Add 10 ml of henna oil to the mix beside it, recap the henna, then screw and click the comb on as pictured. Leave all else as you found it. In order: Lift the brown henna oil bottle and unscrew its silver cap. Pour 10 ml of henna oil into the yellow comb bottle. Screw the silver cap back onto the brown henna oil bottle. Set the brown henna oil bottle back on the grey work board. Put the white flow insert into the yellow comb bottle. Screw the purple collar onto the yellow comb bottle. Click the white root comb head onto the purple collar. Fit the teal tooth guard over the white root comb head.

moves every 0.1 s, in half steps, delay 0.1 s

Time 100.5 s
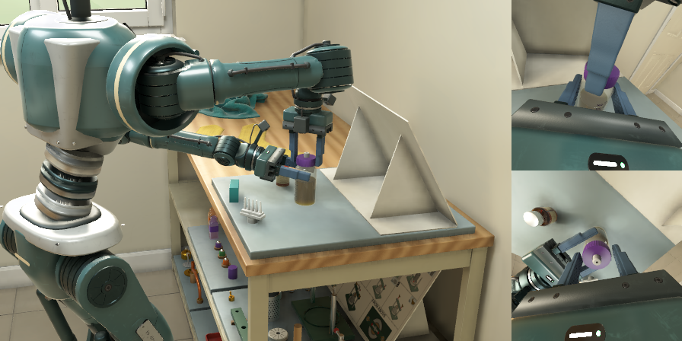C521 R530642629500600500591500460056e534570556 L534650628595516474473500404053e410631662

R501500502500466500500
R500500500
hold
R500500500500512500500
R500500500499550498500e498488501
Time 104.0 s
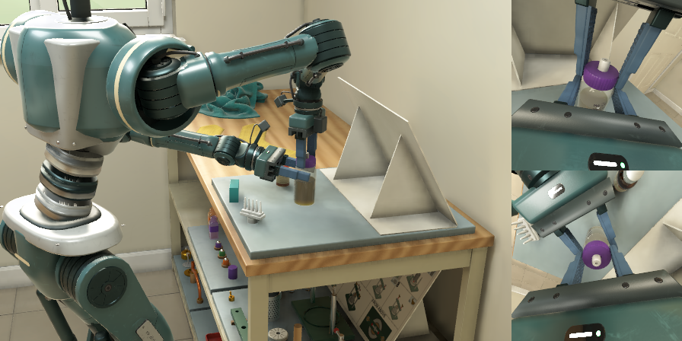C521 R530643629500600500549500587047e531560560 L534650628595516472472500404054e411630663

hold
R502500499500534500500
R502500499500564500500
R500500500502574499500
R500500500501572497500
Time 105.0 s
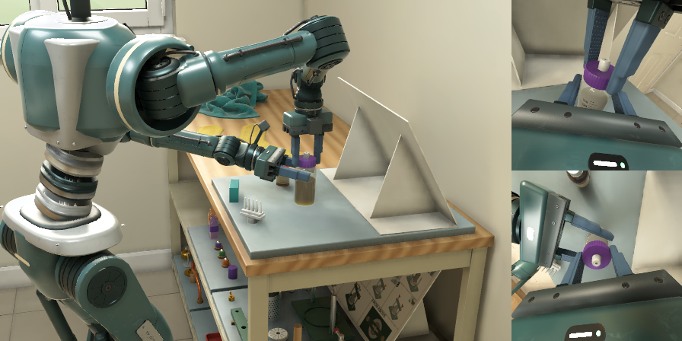C521 R530643629499600500593501536047e531558561 L534650628595516472472501404054e411630663

hold
hold
hold
hold
hold
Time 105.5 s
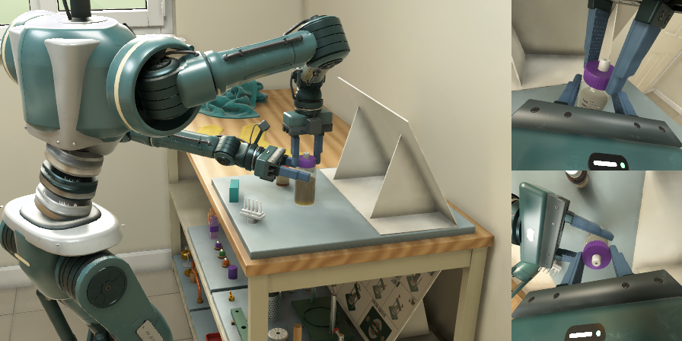C521 R530643629500600500593500535047e531558561 L534650628595516472472501404053e411630663

R501500502500504500518 L501500502498496501521
hold
R500500500
hold
hold
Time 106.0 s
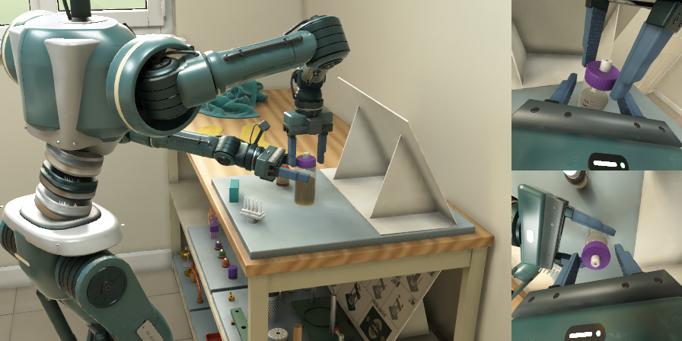C521 R530643629499600500594501534065e531558561 L534650628595516473473500404074e410630663

hold
hold
hold
R500500500500476500500
R500500500500452500500
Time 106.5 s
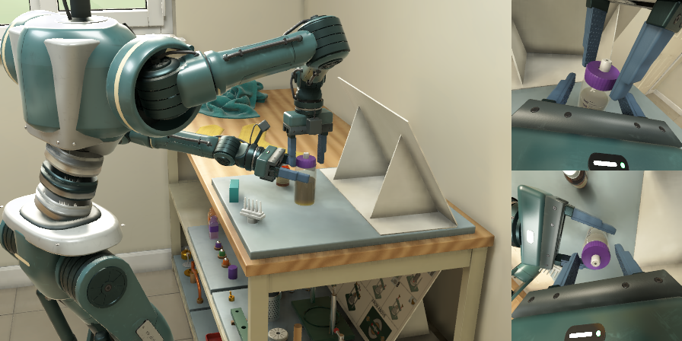C521 R530643629500600500594500534065e531558561 L534650628595516474473500404074e410631662

R500500500500452500500
R500500500500464500500
R500500500500480500500
hold
hold
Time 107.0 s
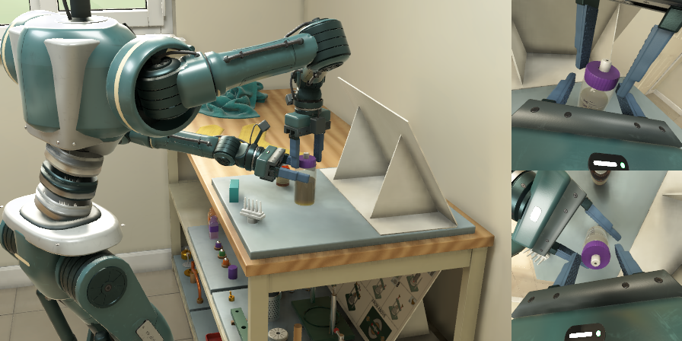C521 R530643629500600500577500563065e531559560 L534650628595516474473500404074e410631662

R500500500500500500476 L500500500500500500474
hold
hold
hold
hold
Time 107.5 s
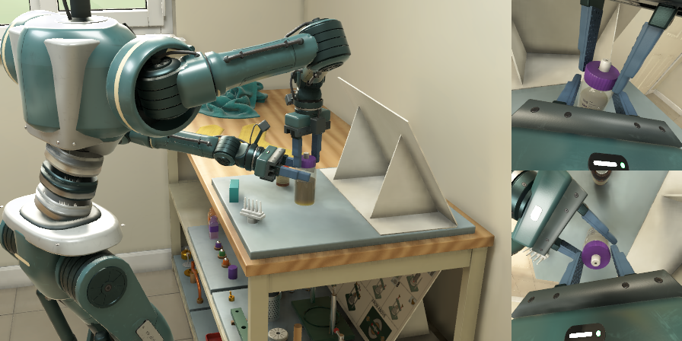C521 R530643629500600500577500564048e531559560 L534650628595516474473500404054e410631662

hold
R500500500500504500500
R500500500500526500500
R500500500500548500500
R501500502500550500500e496490505
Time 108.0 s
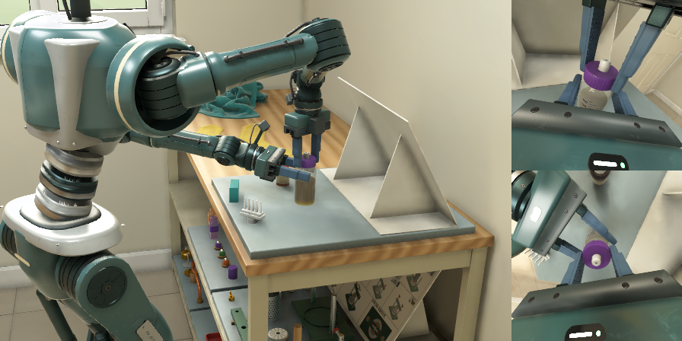C521 R530643629500600500578500562046e531559560 L534650628595516473473500404053e411630663

R503500501502542499500 L501500502500494500500
R503502501501526497500
hold
R500500500
hold
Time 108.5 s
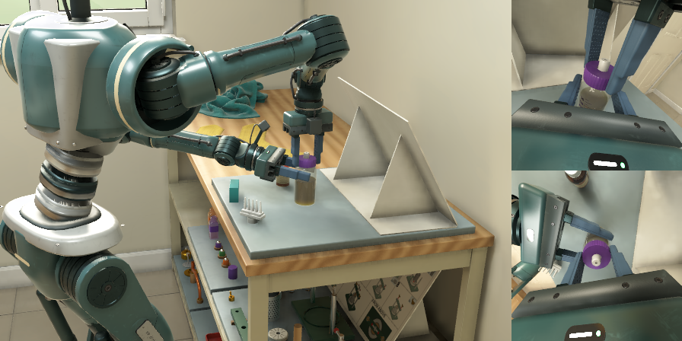C521 R530643629500600499594501535046e530558561 L534650628595516473473501404053e411630663

hold
hold
hold
hold
hold
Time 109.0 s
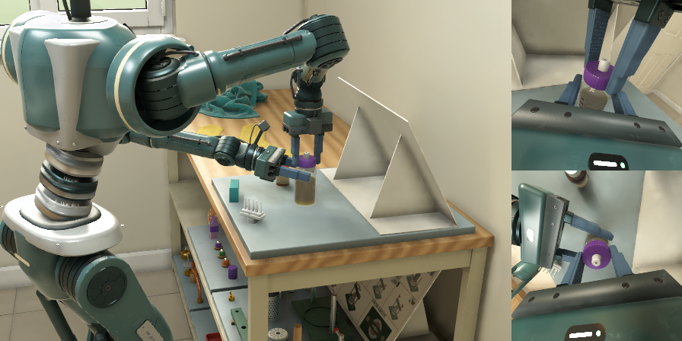C521 R530643629500600499594501535046e530558561 L534650628595516473473501404053e410631663

hold
R500500500502520499500
R500500500502536499500e494484506
R501500502502530499500
hold
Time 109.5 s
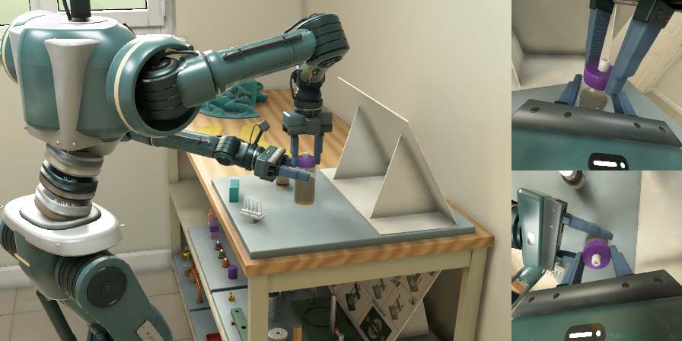C521 R530643629499600500597501526046e530556561 L534650628594516471470501405053e411629664

hold
hold
hold
hold
hold
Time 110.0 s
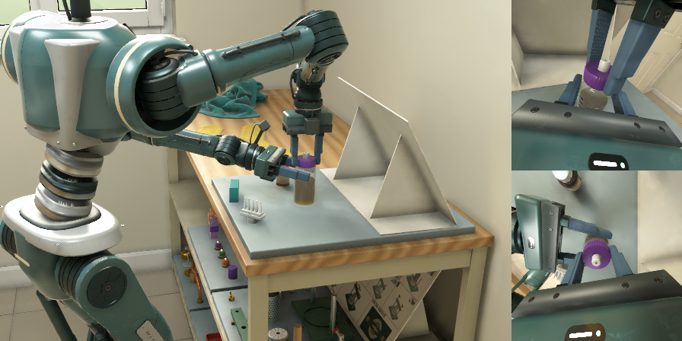C521 R530643629500600500598501522046e530556562 L534650628594516471471500404053e411629664

hold
hold
hold
L501500502498494501521
hold
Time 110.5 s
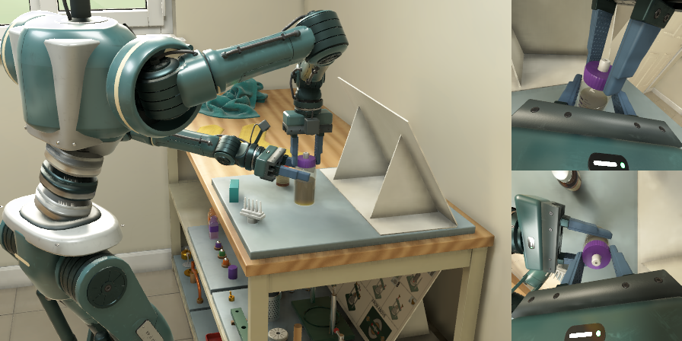C521 R530643629500600500598501522046e530556562 L534650628594516471471500404053e411629664

R500500500
hold
R500500500500490500500
R500500500500456500500 L500500500
R500500500500422500500
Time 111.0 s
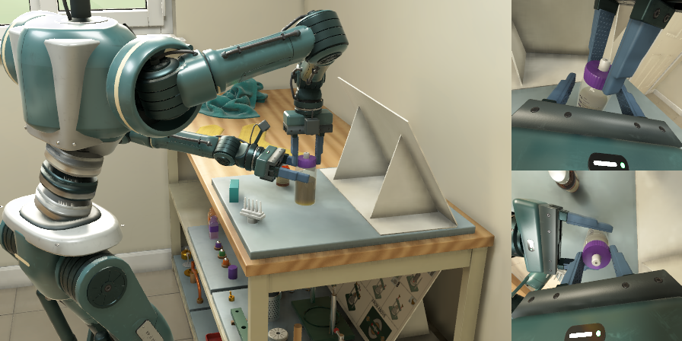C521 R530643629500600500598500521046e530556562 L534650628595516473473500404074e410631663

R500500500498406501500
R500500500500404500500
R500500500500406500500
R498500501499410503500
R500500500499424503500e502506499
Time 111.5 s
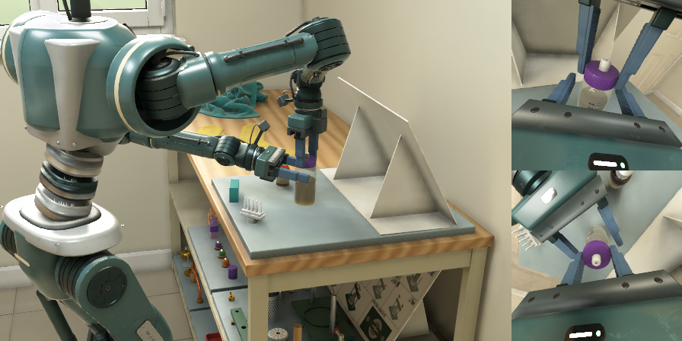C521 R530643629500600500557500582046e531559560 L534650628595516474473500404074e410631663

R500502500500444500518
R500502500500470500500
hold
hold
hold
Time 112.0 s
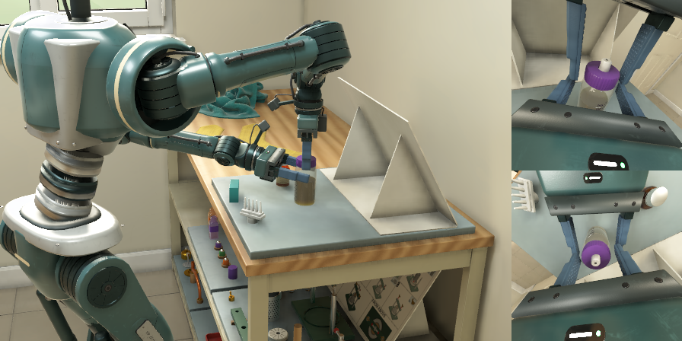C521 R530643629500600500509500600064e531560560 L534650628595516474473500404074e410631663

hold
hold
hold
hold
R500472500 L470500508
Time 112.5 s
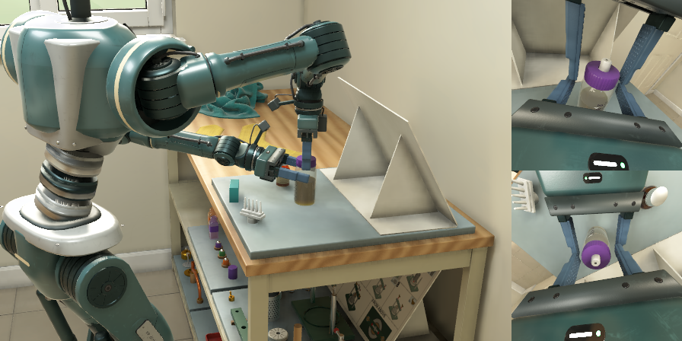C521 R530643629500600500509500600064e531560560 L534650628595516474473500404074e410631663

R495446496500496500504 L441498518
R472446479500474500500 L420490530500500496500
R448466458500450500505 L412480539499500494503
R434492441500438500500 L408478553498500492500
R426514436501432502505e507494457 L412480563497500490500
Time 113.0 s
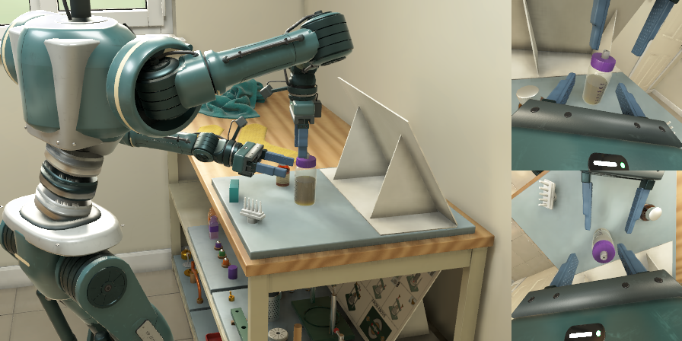C521 R524633625500600500490500599073e532555554 L518648634595514474473500404077e394632669

R425530435501430502500e506504466 L416486570498500489500
R426536436500430500500e506508474 L418488573498500489500
R429542442498432501500e505514485 L420492574497500490500e420466526
R437548447498436501500e504518495 L422494577497500490503e425460523
R456552463501452502500e505522504 L425496578498500489500e433460516
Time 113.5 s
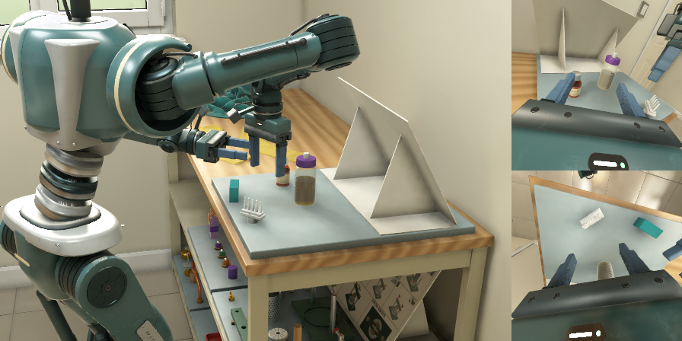C521 R506640609501600501436500576078e533556545 L497644651596506473473500404077e369625678

R475550477501468502503 L423500579498500489500e437460511
R490530490498484501500 L426500580497500490500e447464508
L429500576497500490500e456468504
R500500500500500500500 L440500565498500492500e467474503
L455502549499500494500e478482501
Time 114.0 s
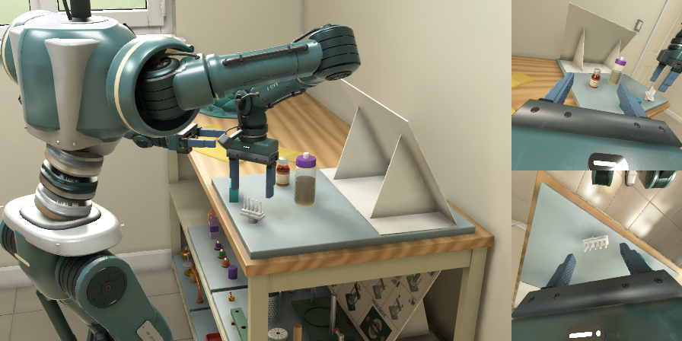C521 R497651602500600500414500551081e534560547 L474643675596496473473500404080e353615681

L477502527e489492502
L493500508e497498499
hold
hold
hold
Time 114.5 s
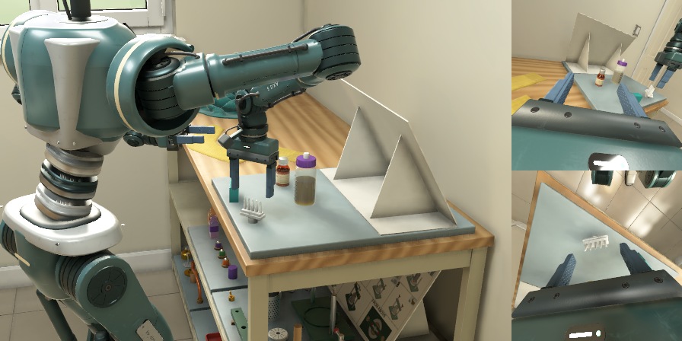C521 R498651602500600500414500551081e534560547 L467643682596493473473500404080e350612681

hold
R502526499e504532500
R501552497500502500500e506554503
R501558497e503548510
R502548499e500534512
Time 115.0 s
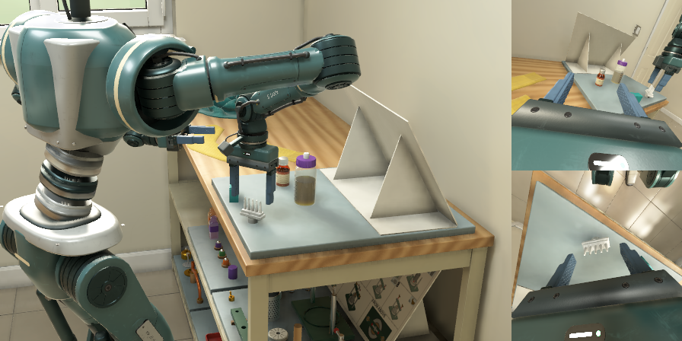C521 R498657601500600500414500552081e535566547 L467643682596493473473500404080e350613681

R499538498e501526506
R499526498500500500500e502526499
R500514500
hold
hold
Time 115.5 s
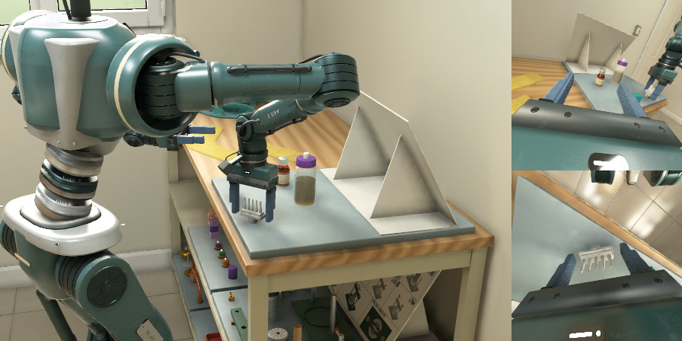C521 R498666601500600500415500552081e535573548 L467643682596493473473500404080e350612681

R500498500500500500466
hold
R500500500
hold
hold
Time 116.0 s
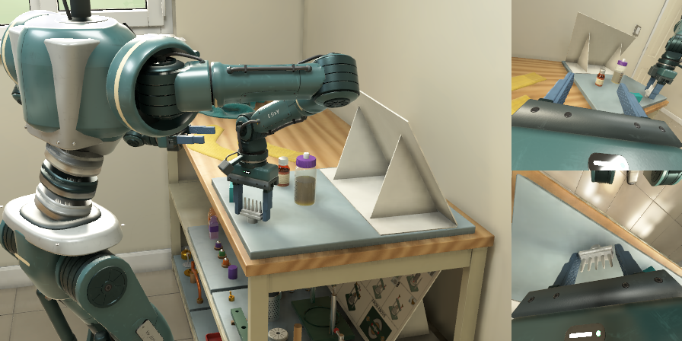C521 R498666601500600500415500552060e535573548 L467643682596493473473500404080e350612681

hold
hold
hold
R506472506500508500500
R514442513500516500500
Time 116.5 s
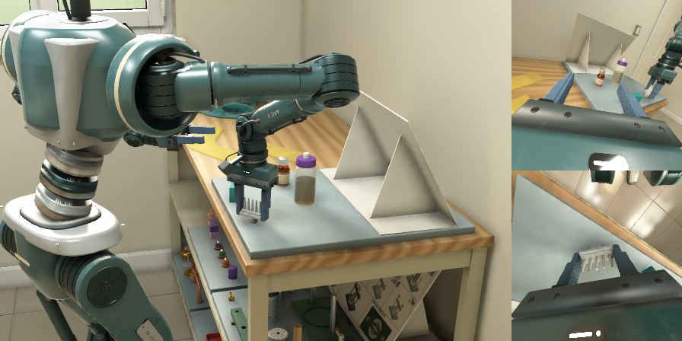C521 R498666601500600500415500552057e535573548 L467643682596493473473500404080e350612681

R532426528499528498500
R547422542499538498500
R558422552500542500500
R563424553500544500500e493464508
R563428553500544500500e491464517
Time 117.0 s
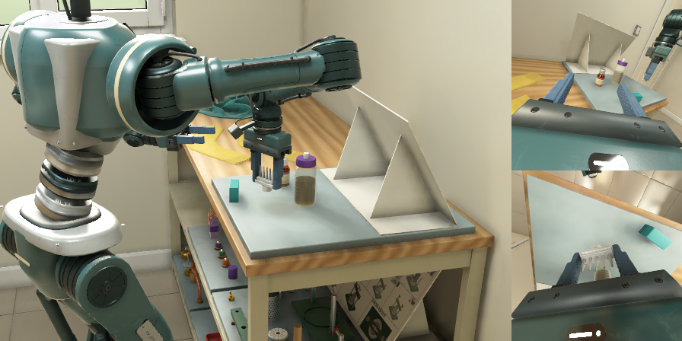C521 R508646610500600500433500574057e535564545 L467643682596493473473500404080e350612681

R564432555499542498500
R566438559499542498500
R566448559500540500500
R552476546500532500500
R533506529501520497500
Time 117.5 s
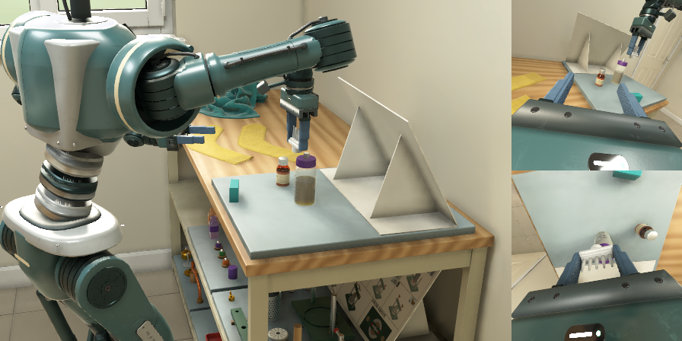C521 R526628625500600499467500595057e533557552 L467643682596493473473500404080e350613681

R517512513501510497500
R506506503
hold
R500502500500500500500
R500502500
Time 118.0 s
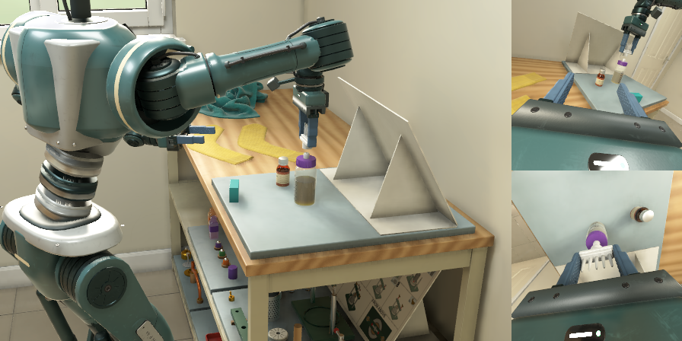C521 R530629629500600500477500597057e532559556 L467643682596493473473500404080e350613681

R499508498
R496514498501500502500
R496520498
R499524498
R500524500
